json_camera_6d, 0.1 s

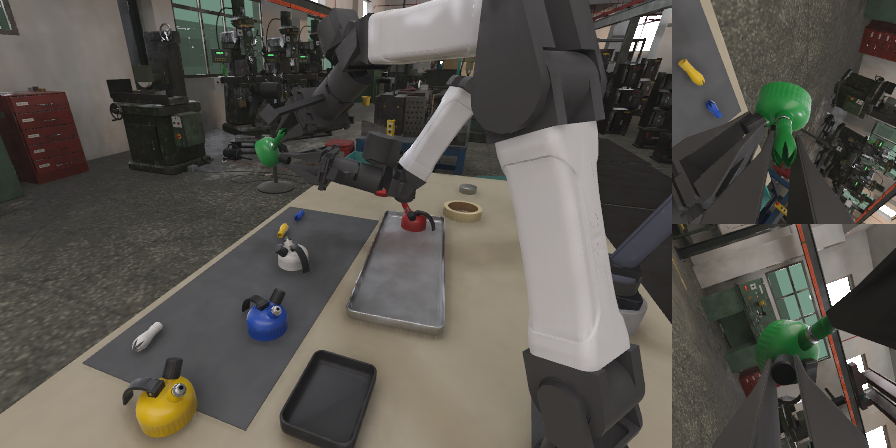R -99 -130 694, -96 -28 6, 24 -90 -37, 18. L -100 -168 643, -53 28 80, -40 -91 5, 17. Camera 363, 1 -90 -43
{"right": {"position": [-0.099, -0.130, 0.694], "rotation": [-0.157, 0.343, -0.926, 0.240, -0.896, -0.373], "gripper": 0.018}, "left": {"position": [-0.100, -0.168, 0.643], "rotation": [-0.745, 0.295, -0.598, -0.404, -0.913, 0.052], "gripper": 0.017}}

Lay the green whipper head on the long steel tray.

{"right": {"position": [-0.099, -0.130, 0.694], "rotation": [-0.157, 0.343, -0.926, 0.240, -0.896, -0.373], "gripper": 0.008}, "left": {"position": [-0.098, -0.166, 0.644], "rotation": [-0.722, 0.345, -0.600, -0.444, -0.896, 0.020], "gripper": 0.036}}
